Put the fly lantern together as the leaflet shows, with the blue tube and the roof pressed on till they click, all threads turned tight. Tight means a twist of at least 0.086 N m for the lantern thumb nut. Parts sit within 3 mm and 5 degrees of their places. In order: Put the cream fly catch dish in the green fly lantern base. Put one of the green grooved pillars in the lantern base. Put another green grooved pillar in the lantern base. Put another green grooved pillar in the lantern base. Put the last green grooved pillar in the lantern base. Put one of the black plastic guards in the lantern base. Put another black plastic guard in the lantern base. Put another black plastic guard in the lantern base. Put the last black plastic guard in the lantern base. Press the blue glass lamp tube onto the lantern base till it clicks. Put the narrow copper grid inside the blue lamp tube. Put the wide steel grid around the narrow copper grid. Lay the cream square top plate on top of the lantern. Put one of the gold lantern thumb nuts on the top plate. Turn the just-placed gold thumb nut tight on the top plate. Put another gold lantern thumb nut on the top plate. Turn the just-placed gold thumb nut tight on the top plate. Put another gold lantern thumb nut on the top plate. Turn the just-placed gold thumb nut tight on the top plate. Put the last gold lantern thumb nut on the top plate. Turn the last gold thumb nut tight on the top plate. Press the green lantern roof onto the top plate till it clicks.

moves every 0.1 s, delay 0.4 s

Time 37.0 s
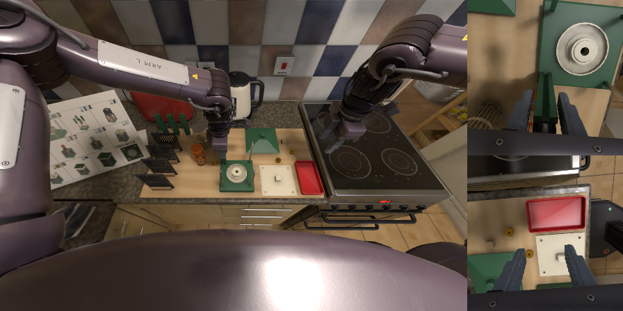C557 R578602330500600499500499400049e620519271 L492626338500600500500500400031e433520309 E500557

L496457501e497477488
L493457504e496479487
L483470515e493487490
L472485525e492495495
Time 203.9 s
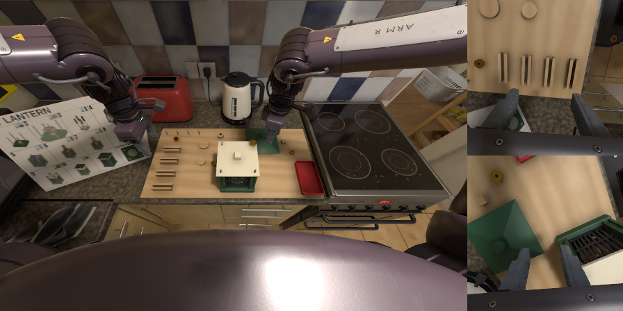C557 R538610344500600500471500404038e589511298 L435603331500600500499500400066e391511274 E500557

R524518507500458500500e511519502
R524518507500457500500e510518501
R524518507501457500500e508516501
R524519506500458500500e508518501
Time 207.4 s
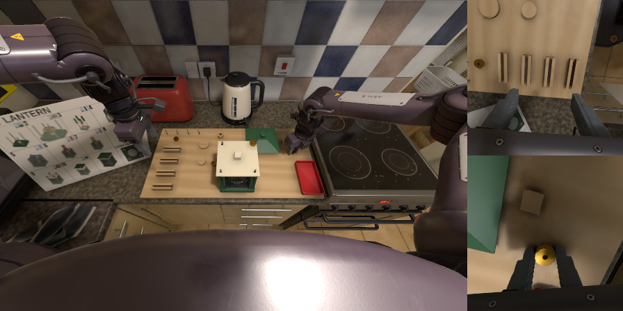C557 R572651355500600500594500534025e603542299 L435602331500600500499500400066e390511274 E500557

hold
hold
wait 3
R499499499
hold
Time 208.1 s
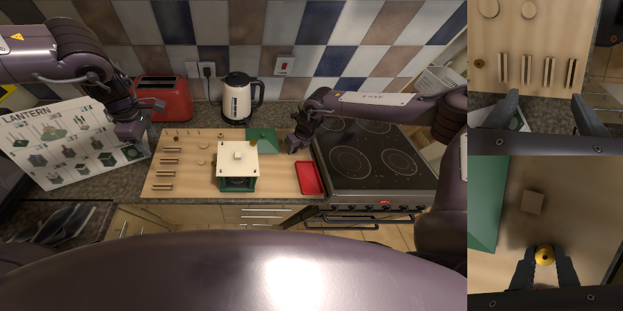C557 R572651355500600500594500534024e604542299 L435602331500600500499500400066e390511274 E500557

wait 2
R500493498500499500500
R499487497500496500500
R493480492500487500500
R486474486500477500500
R478470479500468500500
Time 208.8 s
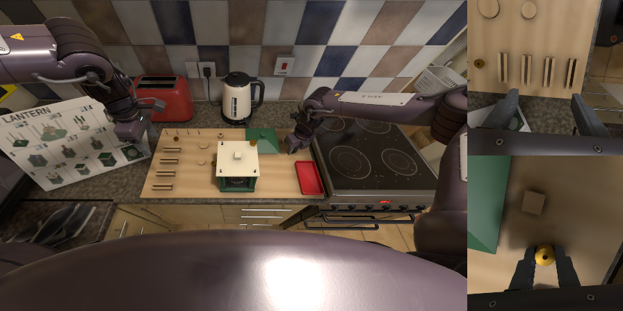C557 R571651355500600500594500534024e604542299 L435602331500600500499500400066e390511274 E500557

R473469474500463500500
R470470473500461500500e495477498
R469471472499461500500e491477500
R469471472499461500500e491477499
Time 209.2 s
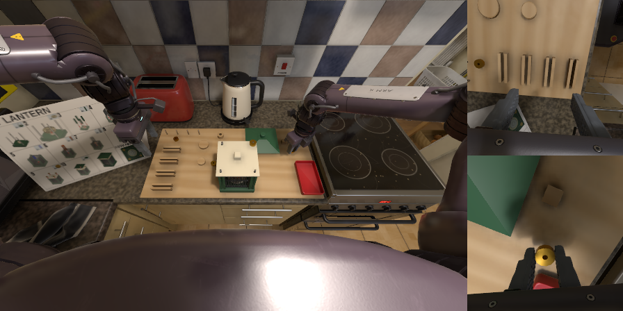C557 R568643352500600500585500552024e605537297 L435602331500600500499500400066e390511274 E500557

R470471472500461500500
R470472472500461500500
R469472471499461500500
R469471472499460500500
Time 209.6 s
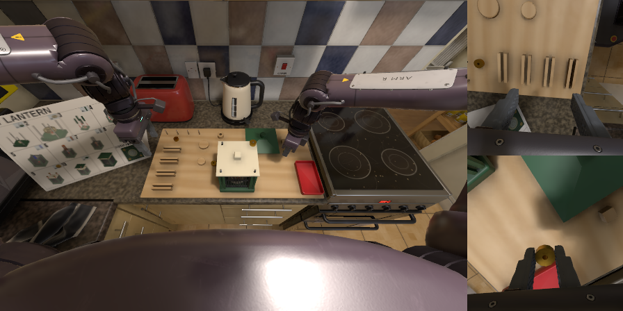C557 R555630341500600501542500591024e604527296 L435602331500600500499500400066e390511274 E500557

R470471472500460500500
R470472472500461500500
R471473472499462500500e480478498
R474475475499466500500e482479496
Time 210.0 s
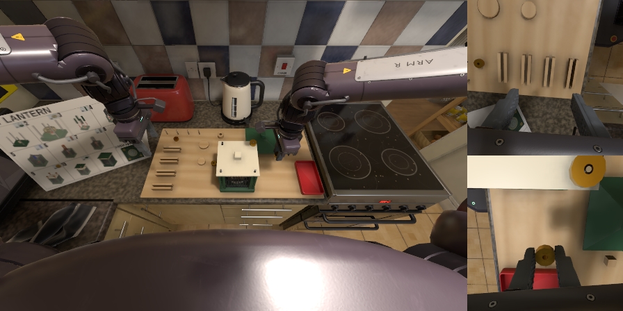C557 R541618329500600500482500598024e600518294 L435602331500600500499500400066e390511274 E500557

R478479479500471501500
R485485485500480501500
R492491491500488500500
R497496496
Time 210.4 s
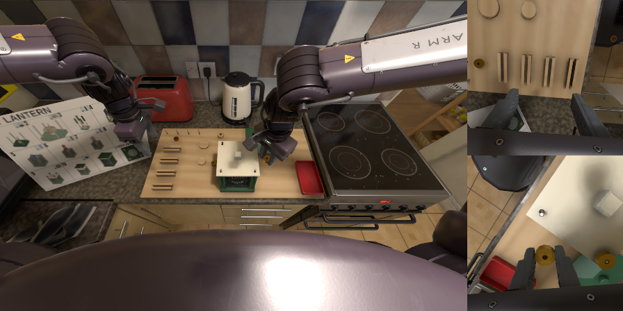C557 R528605317500600500429500571024e593508293 L435602331500600500499500400066e391511275 E500557

R500498499500499500500
R501499499
hold
hold
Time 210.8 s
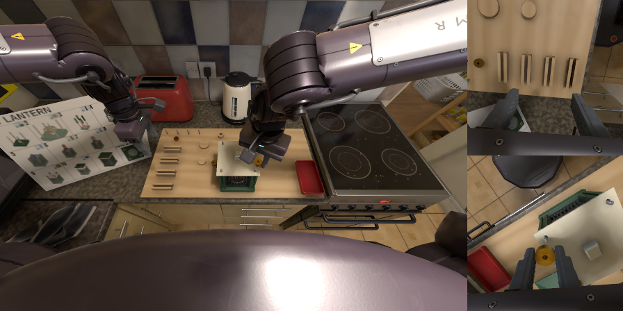C557 R521598311500600500410500544024e589503292 L435602331500600500499500400066e391511275 E500557

hold
R502500499
hold
hold
hold
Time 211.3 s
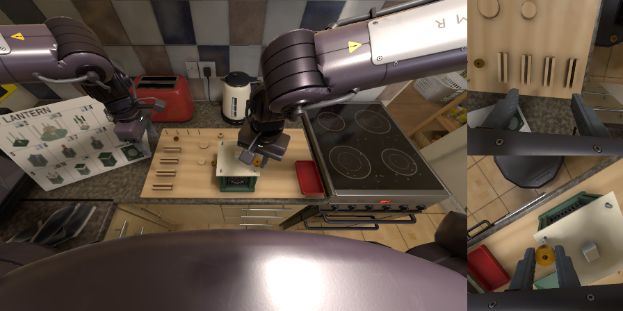C557 R520598310500600500410500543024e589502292 L435602331500600500499500400066e391511275 E500557

R501507498
R501515498
R501518499
R501516500500500501500
R501509499
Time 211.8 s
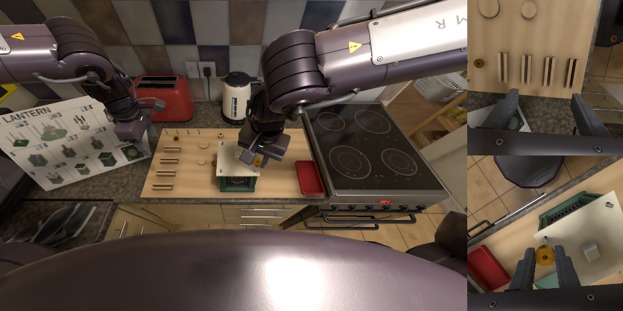C557 R520598310500600500410500543024e589503292 L435602331500600500499500400066e391511275 E500557

hold
hold
hold
R501500499
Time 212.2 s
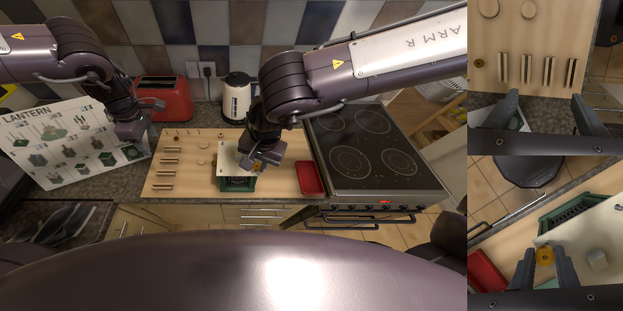C557 R521605310500600500410500543024e588506295 L435602331500600500499500400066e391511275 E500557

R500502499
R500504499
R501505499
R501505499
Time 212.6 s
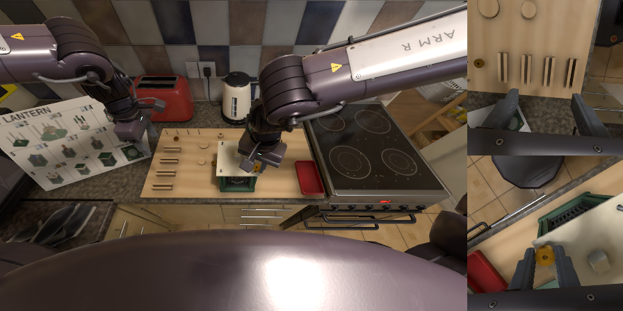C557 R521606310500600500410500543024e588506295 L435602331500600500499500400066e391511275 E500557

R501505499
R501505499
R501504499
R501503498
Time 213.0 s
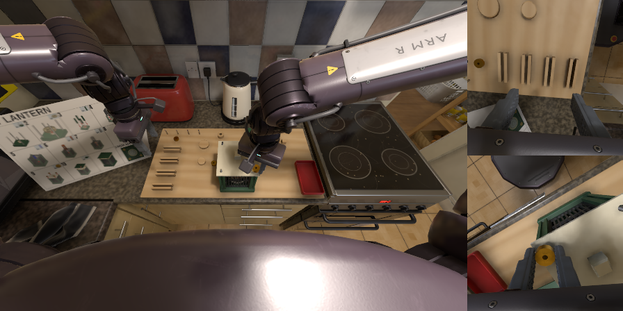C557 R520608310500600500410500543024e588507296 L435602331500600500499500400066e391511275 E500557

R501499499
hold
hold
hold
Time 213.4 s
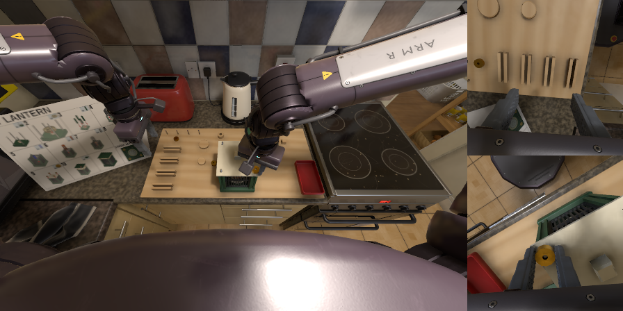C557 R520610310500600500410500543024e587508297 L435602331500600500499500400066e391511275 E500557

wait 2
R501500498500513500500
R501500498500528500500
R501500498500539500500
R501500498500546500500
R501500498500549500500e501507504
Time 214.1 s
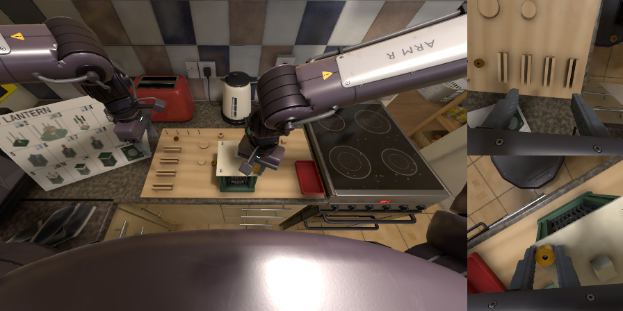C557 R520610310500600500411500545024e587508297 L435602331500600500499500400066e391511275 E500557

R501500498500550500500
R501500498500550500500
R501500498500550500500
R501500498500550500500e501507503
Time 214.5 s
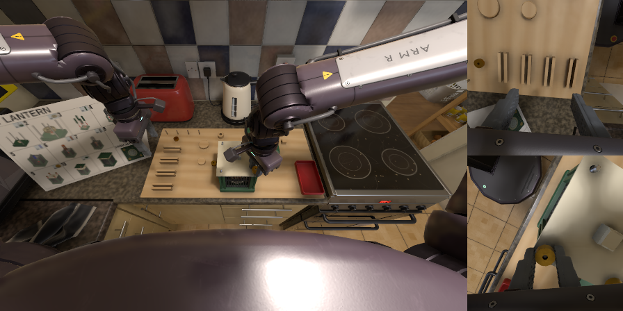C557 R520610310500600500454500589024e588511298 L435602331500600500499500400066e391511274 E500557

R501500498500550500500e500503501
R501500498500550500500e498496499
R501500498500550500500
R501500498500550500500
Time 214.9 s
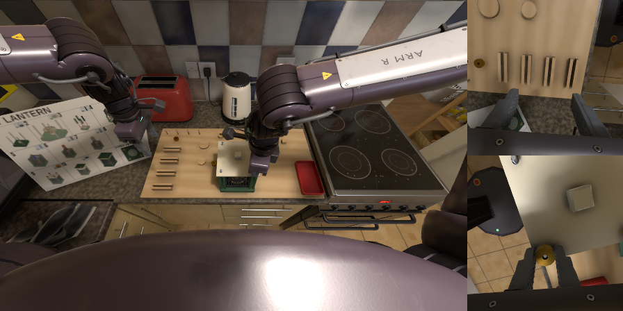C557 R520610310500600500529500596024e589515300 L435603331500600500499500400066e391511274 E500557

R501500498500550500500e500504502
R501500498500550500500e497494498
R501500498500550500500
R501500498500550500500e501505502
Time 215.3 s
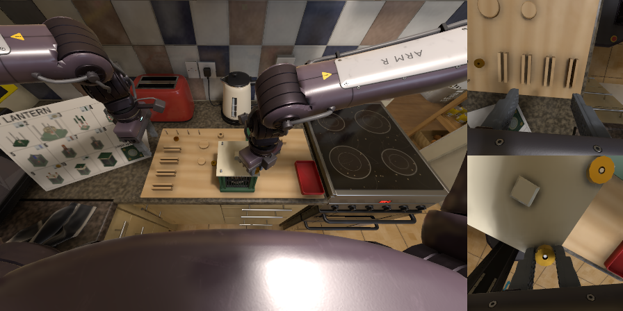C557 R520610310500600500587500549024e589515300 L435602331500600500499500400066e391511274 E500557

R501500498500550501500e500503501
R501500498500550500500e498497500
R501500498500550500500e498498500
R501500498500550500500
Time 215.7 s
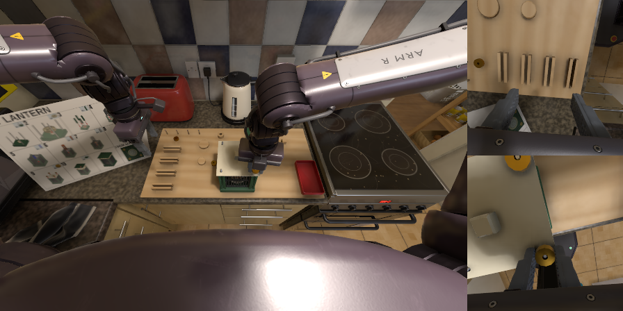C557 R521610310500600500597500475024e589515300 L435602331500600500499500400066e391511274 E500557

R501500498500550500500e500501501
R501500498500550501500e498496498
R501500498500550500500
R501500498500550500500
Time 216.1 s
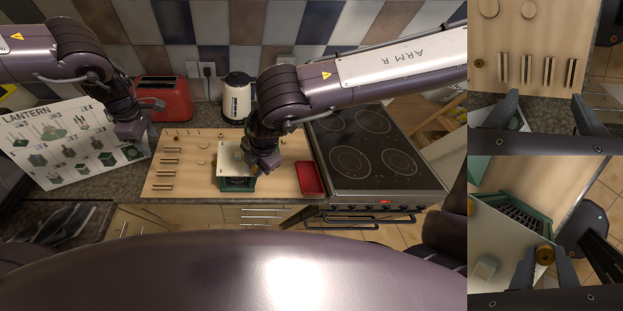C557 R520610310500600500552500415024e589515300 L435602331500600500499500400066e391511274 E500557

R501500498500550500500e500501501
R501500498500550500500e497495499
R501500498500549500510
R501500499500542500500e501505502
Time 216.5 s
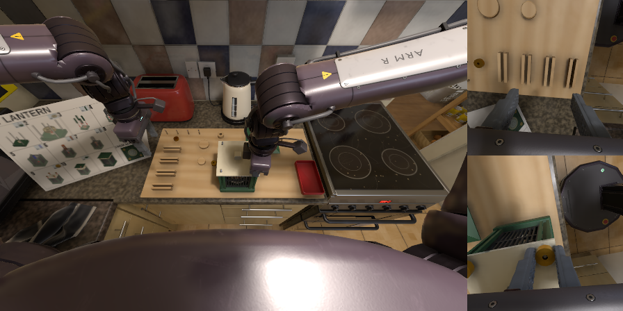C557 R520610310500600500478500402024e589515300 L435602331500600500499500400066e391511274 E500557

R501500499500531500500
R500500499500506500500
R500499499500480500500
R501499499500461500500e498493498
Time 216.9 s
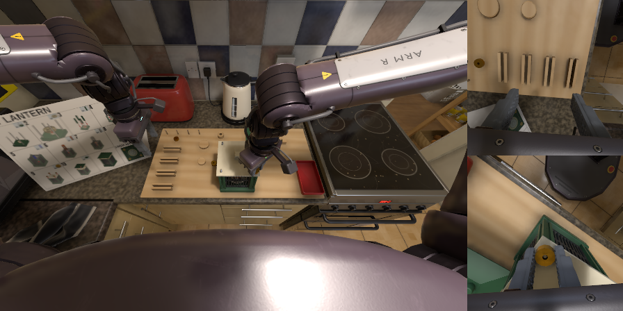C557 R520610310500600500418500443024e590515300 L435602331500600500499500400066e391511274 E500557

R501499499500451500500
R501499499500448501500
R501500499500447501500e498492496
R501500499501447500500
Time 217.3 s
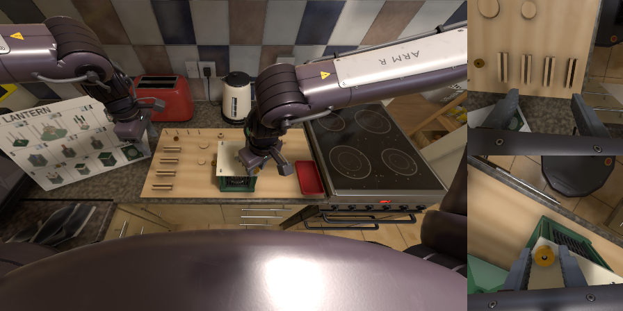C557 R520610310500600500421500439034e589516301 L435602331500600500499500400066e391511274 E500557

R501499498501448500500
R501499498500448500500e496491497
R501500499500447500500
R501500499500447500500
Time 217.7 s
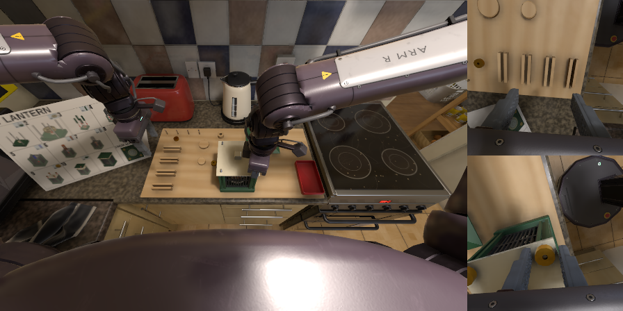C557 R520610310500600500488500401034e588512299 L435602331500600500499500400066e391511275 E500557

R501499499500448500500e495491495
R501499499500448500500
R501499499500447500500
R501499499500447500500e494490496
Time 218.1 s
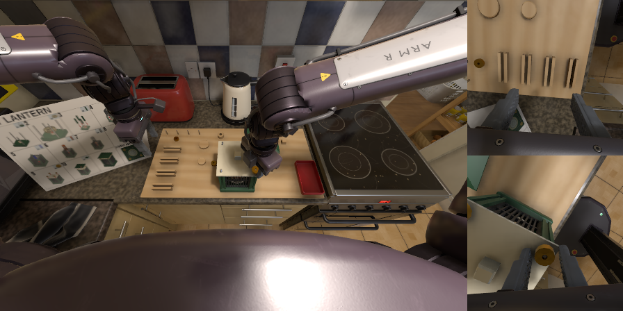C557 R520610310500600500564500423034e587508298 L435602331500600500499500400066e391511275 E500557

R501500499500448501500
R501500499500448501500
R501499499501447500500e493490494
R501499499501447500500
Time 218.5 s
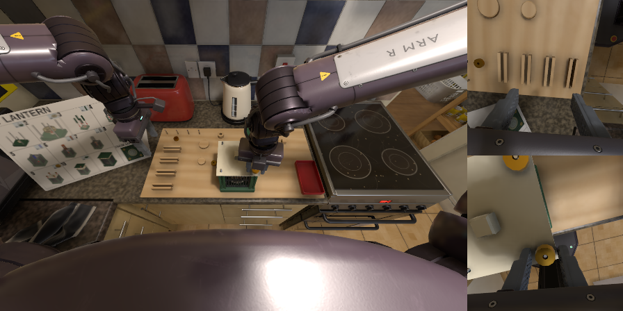C557 R520610310500600500600500492034e585504296 L435602331500600500499500400066e391511275 E500557

R500499498500447500500
R501500498500448500500e492490495
R502500499500448500500
R501499499500447500500
